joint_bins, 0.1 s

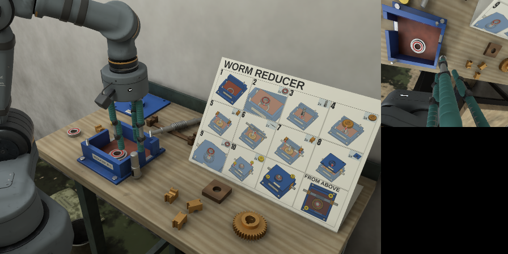R joints -54 89 2 111 -23 79 -115, 376 -31 117, 0 0 -100, 84 -54 0, 42. Torso joints 657. Camera -104 -605 629, 65 53 -54, 62 -78 -1

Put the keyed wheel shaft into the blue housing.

127 129 130 131 130 122 130 82 128
